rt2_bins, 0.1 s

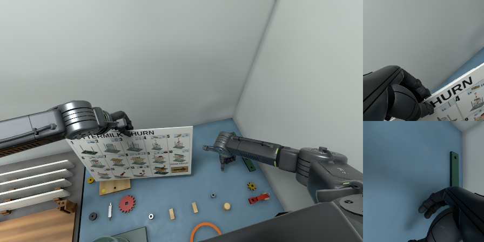R 401 -298 46, -48 9 -87, 65 -63 -42, 44, tips 13 11 104, 20 68 106, 5 68 106, -8 34 55, -18 33 50. L 480 69 342, -13 -24 -96, -98 18 9, 0, tips 12 -33 105, 20 -45 105, 5 -44 104, -8 -36 47, -18 -35 42. Base. Camera 128 -19 811, 60 -15 -79, -25 -97 0

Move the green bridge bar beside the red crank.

0 134 118 128 122 120 110 116 128 128 128 128 128 128 128 128 128 128 128 128 128 128 128 128 128 128 128 128 128 255 128 128 128 128 128 128 128 128 128 128 128 128 128 128 128 128 128 128
